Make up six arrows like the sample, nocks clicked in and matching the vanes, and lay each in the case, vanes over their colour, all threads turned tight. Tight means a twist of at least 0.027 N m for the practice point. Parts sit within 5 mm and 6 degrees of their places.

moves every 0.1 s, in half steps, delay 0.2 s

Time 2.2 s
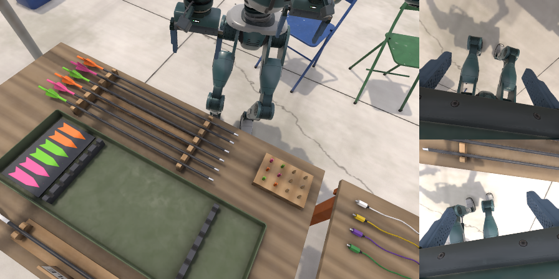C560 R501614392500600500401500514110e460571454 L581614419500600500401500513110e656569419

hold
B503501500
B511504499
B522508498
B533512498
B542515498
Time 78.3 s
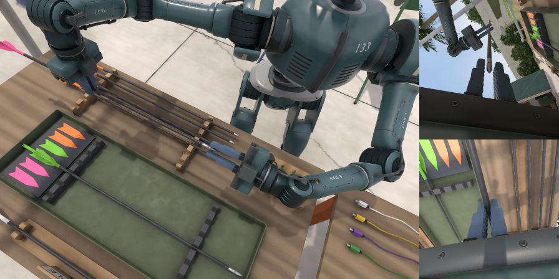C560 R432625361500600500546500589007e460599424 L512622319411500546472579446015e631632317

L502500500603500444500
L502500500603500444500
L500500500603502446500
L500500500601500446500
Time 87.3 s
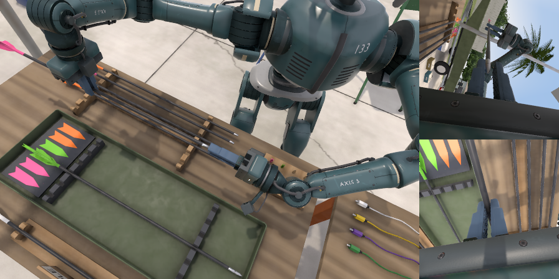C560 R432625361500600500547500589007e460600424 L512623319411500547487404476009e630598309

L500500502
hold
hold
L500500500
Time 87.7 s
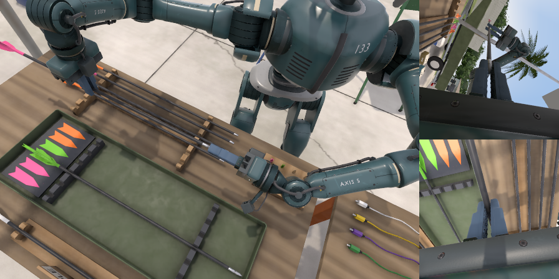C560 R432625361500600500546500589007e460599424 L512622319411500546485405472007e630597309

hold
L500500500492500503500
L500500500457500523500
L500500500418500545500
L500500500399500554500
L500500500397500556500
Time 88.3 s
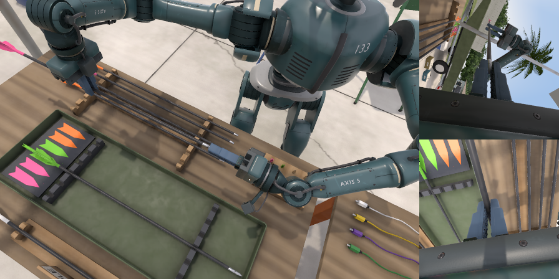C560 R432625361500600500546500589007e460599424 L512622319411500546492401486007e631598309

L500500500397500556500
L500500500399500554500
L500500500397500554500
L500500500397500556500
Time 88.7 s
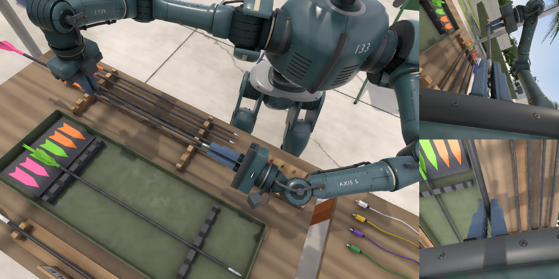C560 R432625361500600500547500588007e460600424 L512622319411500546531425559007e633606309

L500500500397500556500
L500500500397500554500
L500500500399500554500
L500500500399500556500
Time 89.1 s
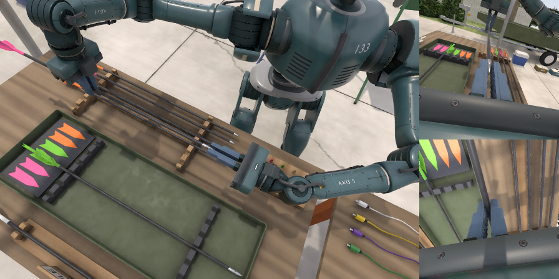C560 R432625361500600500547500588007e460599424 L512622319411500546546506588007e634614310

L500500500397500556500
L500500500397500554500
R500500500500498500500 L500500500399500554500
L500500500399500556500e494528515
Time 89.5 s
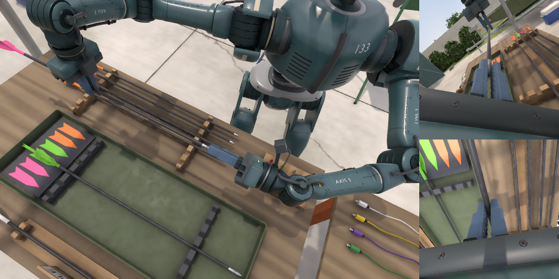C560 R432625361500600500547500588007e460599424 L512622319411500546527582551007e634622312

L498500500397500556500
L498500502395500554500
L500500502397500554500
L500500500399500556500
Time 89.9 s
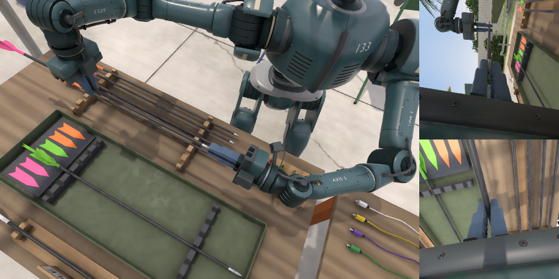C560 R432625361500600500547500588007e460599424 L512622319411500546487596476007e632628315

L500500500399500556500
L498500500397500554500
L498498500397500554500
L500500502397500556500
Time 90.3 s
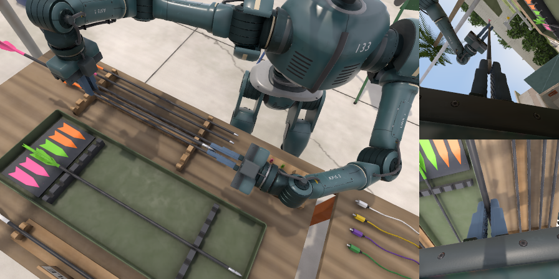C560 R432625361500600500546500589007e460599424 L512622319411500546457539418007e630635319

L500500500397500556500
L498500500397500554500
L498500500397500554500
L500500502395500556500
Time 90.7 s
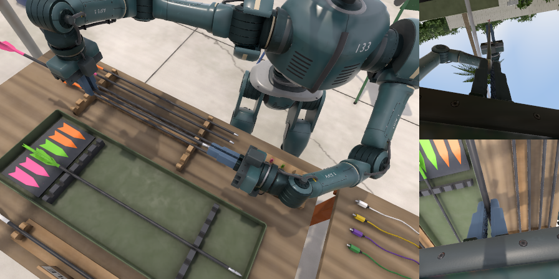C560 R432625361500600500546500589007e460599424 L512622319411500546460452422007e628640323

L500500502395500556500
L498498500405500551510
L498500500442500531508
hold
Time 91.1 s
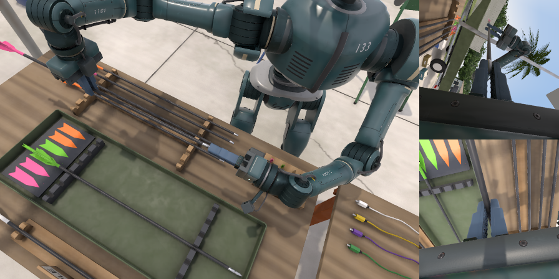C560 R432625361500600500546500589007e460599424 L512622320411500546493401486007e625643327

hold
hold
L500500500500500500500
hold
hold
